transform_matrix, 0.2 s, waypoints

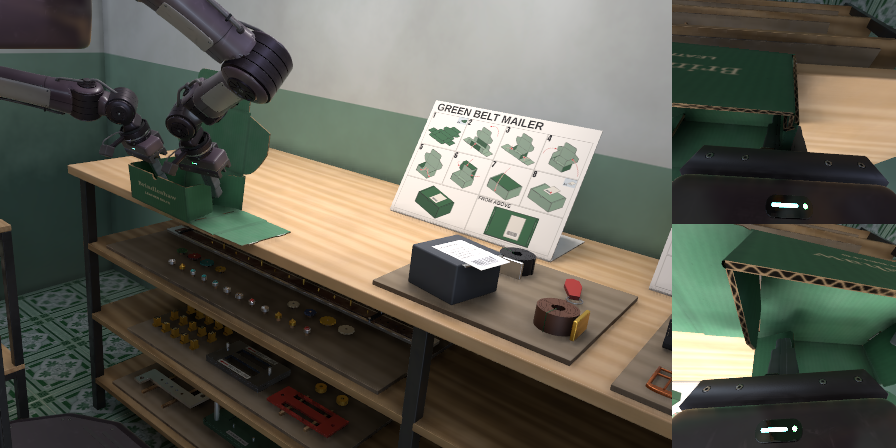R 454 -39 847, 49 11 -86, -23 97 0, 0. L 432 146 838, 47 -1 -88, 3 100 0, 9. Base. Camera -455 -1149 1282, 73 60 -33, 65 -75 8
right matrix: -0.840 -0.230 0.492 0.454 -0.199 0.973 0.114 -0.039 -0.505 -0.002 -0.863 0.847; gripper: 0.000
left matrix: -0.881 0.029 0.472 0.432 0.026 1.000 -0.013 0.146 -0.472 0.001 -0.882 0.838; gripper: 0.009
base: 0.000 0.000 0.000

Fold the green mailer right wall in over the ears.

right matrix: -0.864 -0.087 0.496 0.475 -0.079 0.996 0.036 -0.027 -0.497 -0.008 -0.868 0.847
left matrix: -0.883 0.029 0.469 0.432 0.026 1.000 -0.013 0.145 -0.469 0.001 -0.883 0.837; gripper: 0.001
